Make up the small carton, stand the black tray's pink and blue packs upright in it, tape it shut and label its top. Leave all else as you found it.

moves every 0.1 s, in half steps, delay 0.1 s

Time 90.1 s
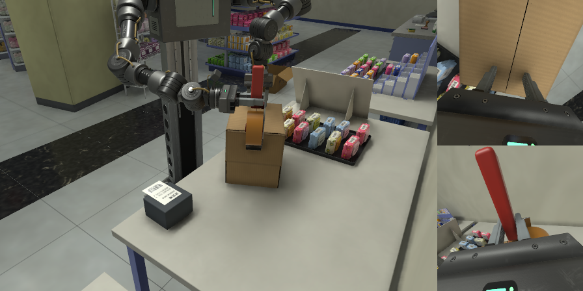C529 R532580472599500486486506401023e414571522 L537617541498599486401500513056e578522589

R504442514497498499500
R506452517496498500500e487482490
R505462520496498500500e488486491
R505474527496500500500e488494496
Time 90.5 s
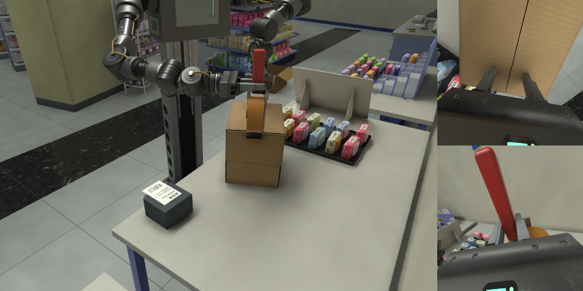C529 R533571474599500486486502401023e412568521 L537617541498599486401500513056e578522589

R507486538491500501500
R507494550491498501500
R511502571491498501500
R512504582489500502500
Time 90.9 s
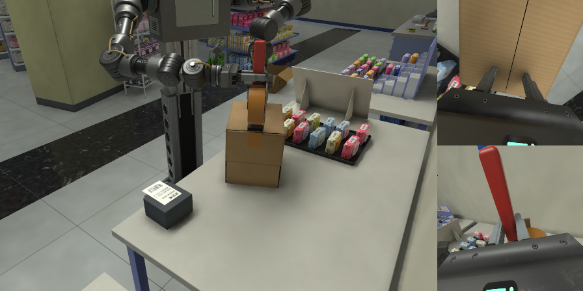C529 R534567481599500487487497401022e409568521 L537617541498599486401500513055e578522589

R510504562491500501500
hold
hold
hold
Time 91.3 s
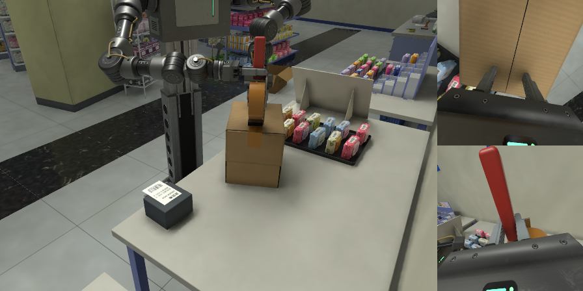C529 R535567492599499487486491401022e407572523 L537617541498599485401500513055e578522589

L501480502500500500460
L503458501501500502460
L515460491505500511460
L530482484507500524460
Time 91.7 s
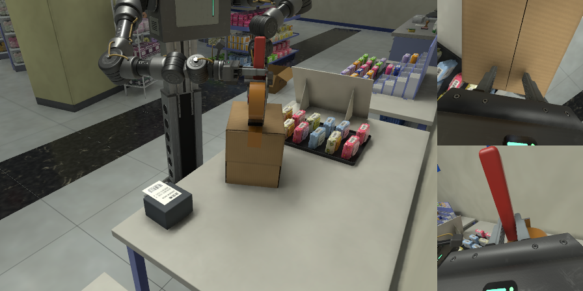C529 R535567492599499487487492401022e407572523 L537614542498599486401500513049e579520590

L540498480509500530466
L541500479508502533500
L540498478507502531500
L538496477509500530500
